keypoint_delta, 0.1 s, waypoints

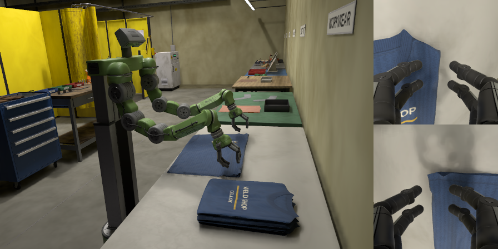R 199 578 1291, 44 89 -12, -86 46 22, 42, tips 18 -29 147, 18 29 147, -18 29 146, -18 -30 146. L 358 579 1853, 44 89 -12, 86 -45 -22, 42, tips 18 29 147, 18 -29 146, -18 -29 147, -18 29 147. Base. Camera 1448, -1 28 96, 100 5 0

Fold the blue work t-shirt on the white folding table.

R481481505507496499500502501t500499500i500501500m500500500r500500500 L486478506488510503493500501t500500500i500500500m500500500r500500500 B500500500
